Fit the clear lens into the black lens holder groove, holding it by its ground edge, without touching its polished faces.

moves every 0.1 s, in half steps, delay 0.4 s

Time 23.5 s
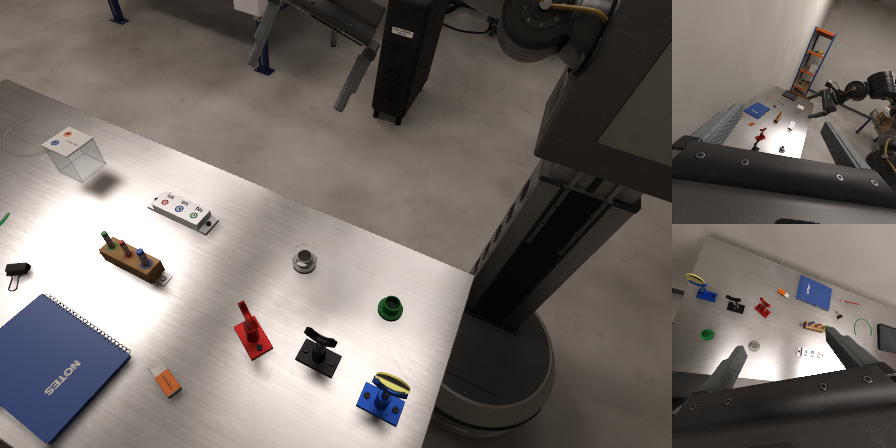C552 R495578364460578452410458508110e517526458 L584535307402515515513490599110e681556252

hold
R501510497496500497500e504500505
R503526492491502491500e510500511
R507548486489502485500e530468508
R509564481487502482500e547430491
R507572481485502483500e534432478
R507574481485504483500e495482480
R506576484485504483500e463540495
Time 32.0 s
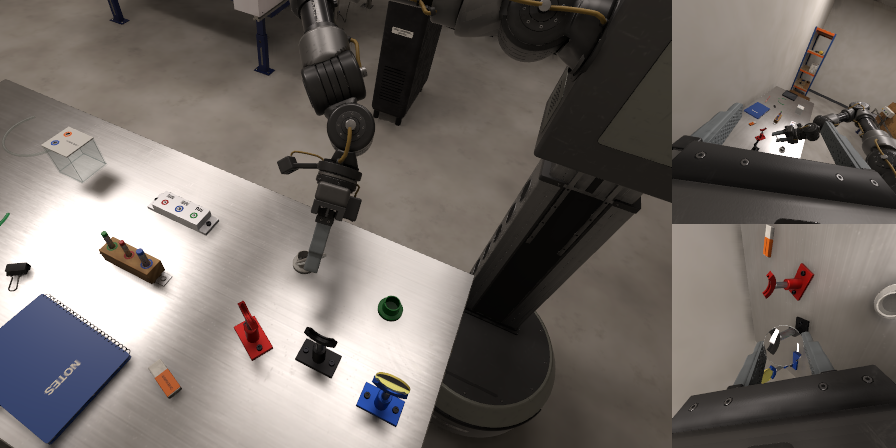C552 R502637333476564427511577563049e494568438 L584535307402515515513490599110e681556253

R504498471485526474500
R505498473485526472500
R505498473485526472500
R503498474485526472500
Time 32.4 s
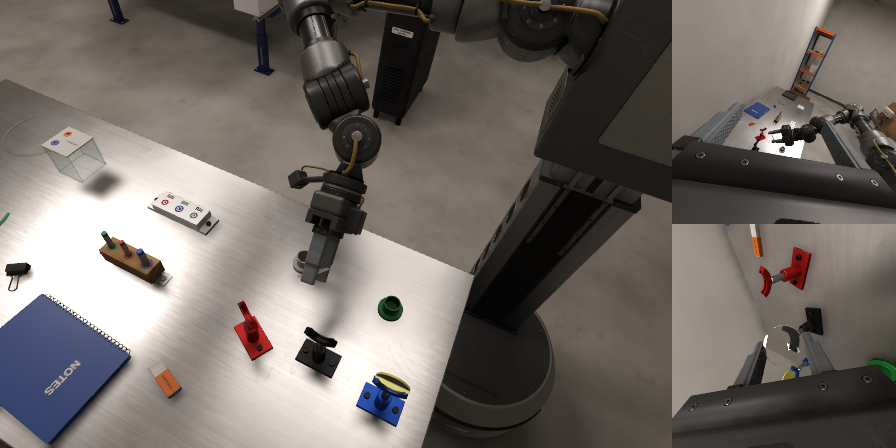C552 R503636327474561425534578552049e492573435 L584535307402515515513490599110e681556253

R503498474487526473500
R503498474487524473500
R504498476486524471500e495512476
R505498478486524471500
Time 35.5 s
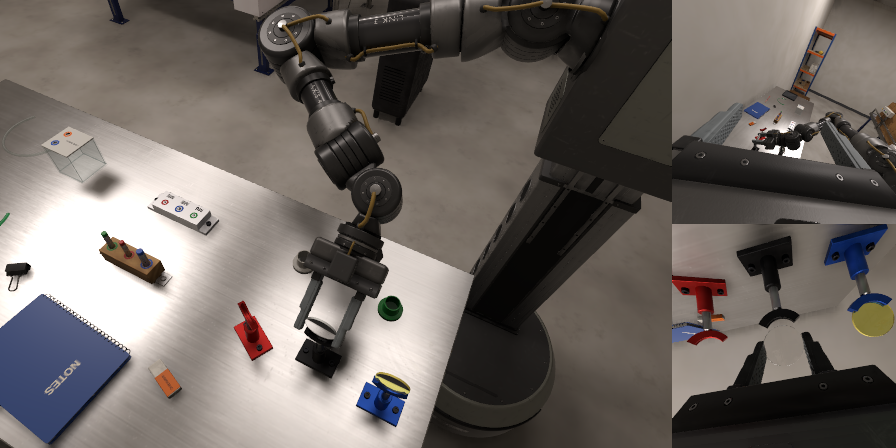C552 R505641308463553424590500457049e491593417 L584535307402515515513490599110e681556252

R500506500
R500504500
hold
hold
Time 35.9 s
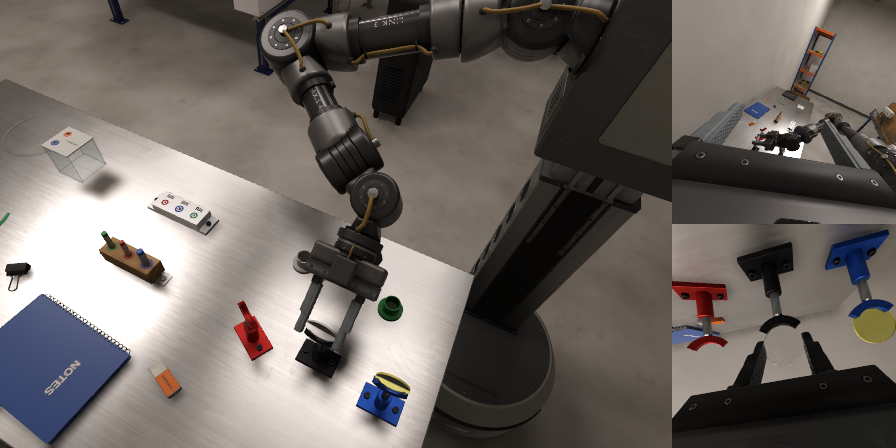C552 R505643308463553424590501457049e492595417 L584535307402515515513490599110e681556252

R500502500499500498526
hold
R500500500
hold
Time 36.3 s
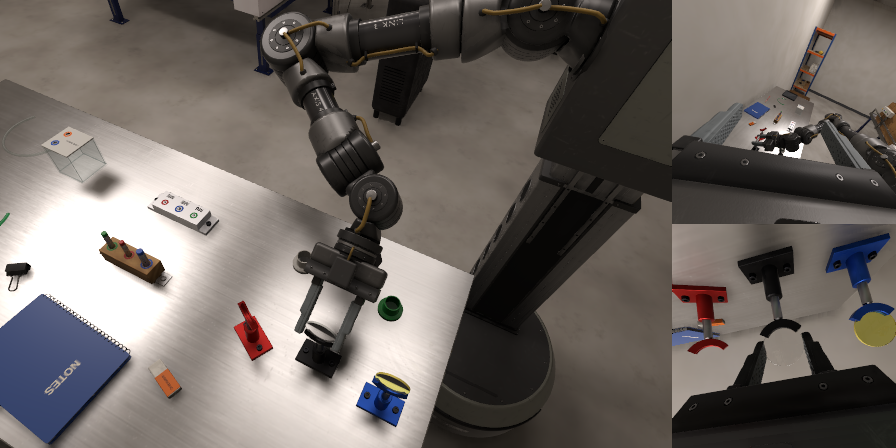C552 R505644308463553424590501457049e492595417 L584535307402515515513490599110e681556252

R501498502
R504492509
R509486520
R520480539
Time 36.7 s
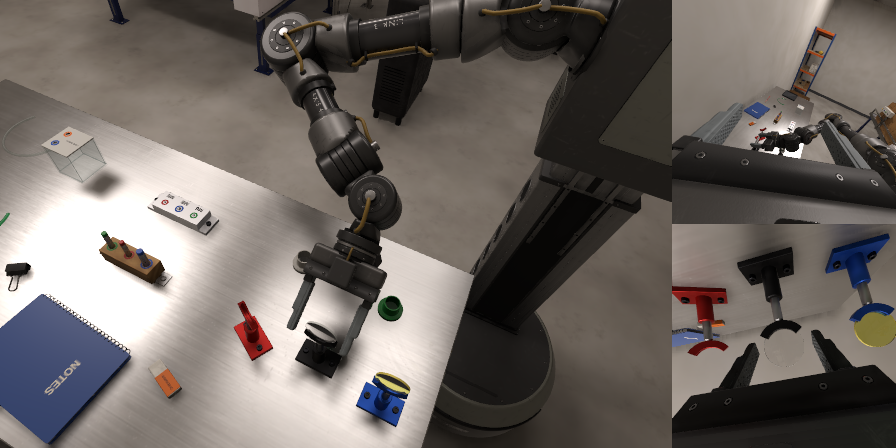C552 R505644308464553424590500457075e492595417 L584535307402515515513490599110e681556252

R528478555
R525484554
R519494542
R510500522
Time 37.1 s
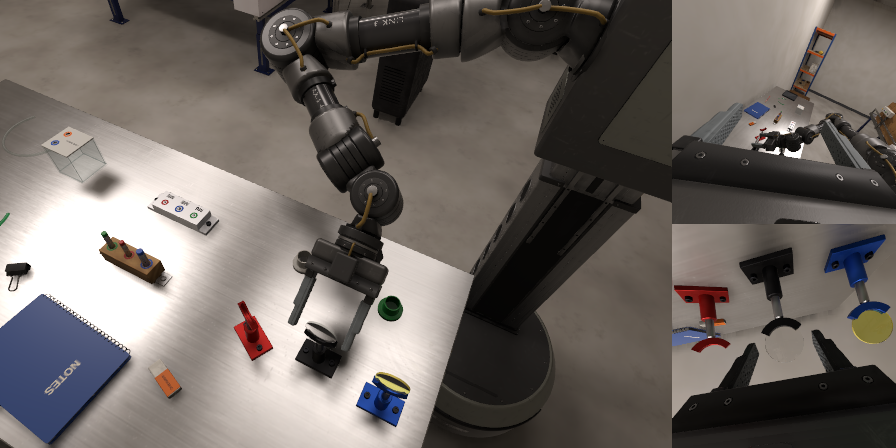C552 R507642311464553424590500457075e492593420 L584535307402515515513490599110e681556252

hold
R500500500
hold
hold
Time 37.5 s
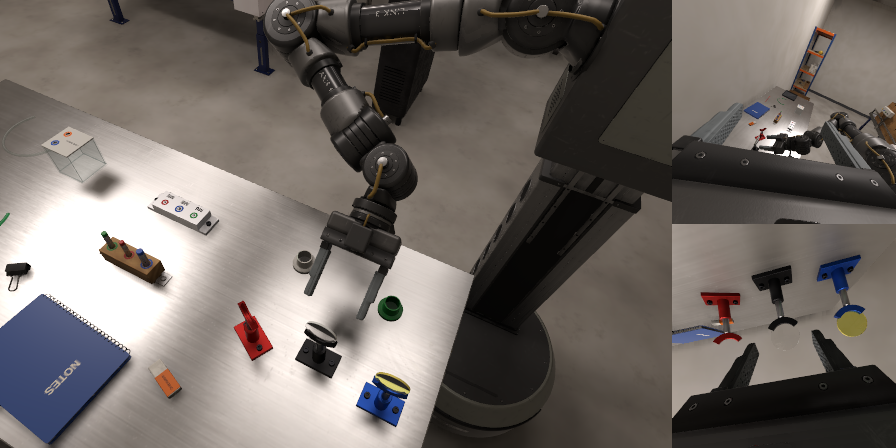C552 R512639321464553424590500457075e493590427 L584535307402515515514490599110e681556252

hold
hold
hold
hold
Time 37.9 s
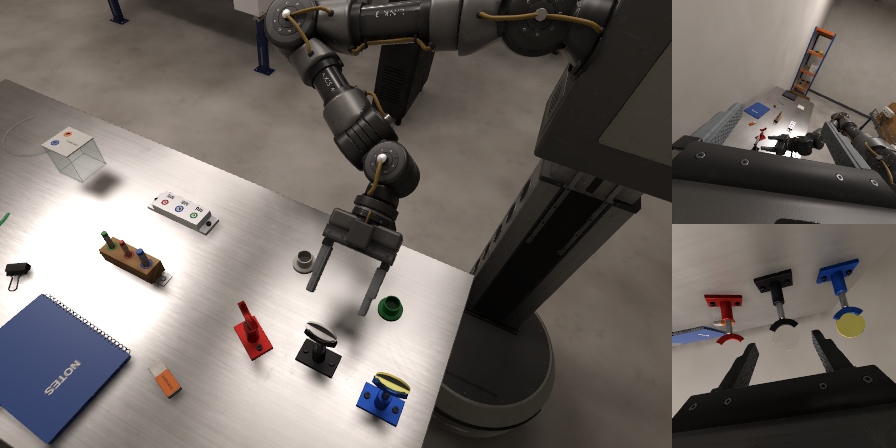C552 R512639321464553424590500457075e493591427 L584535307402515515513490599110e681556252

hold
hold
hold
hold
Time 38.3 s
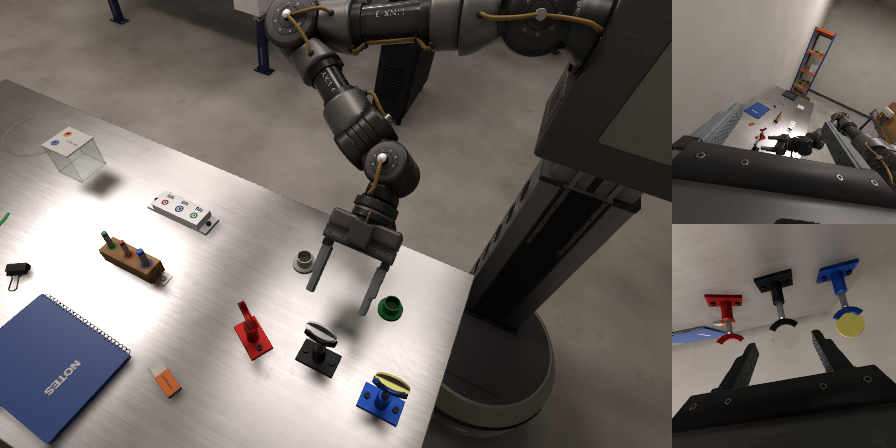C552 R512639321464553424590500457075e493591427 L584535307402515515513490599110e681556252

hold
hold
hold
hold
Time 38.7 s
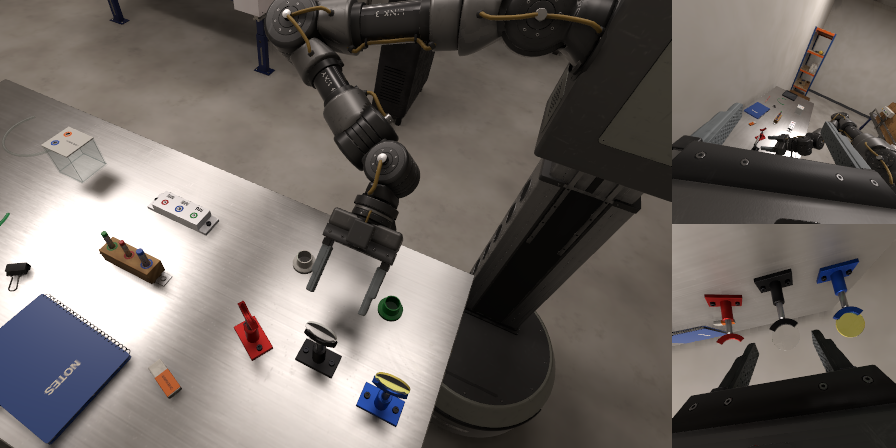C552 R512639321464553424590500457075e493591427 L584535307402515515513490599110e681556252

done
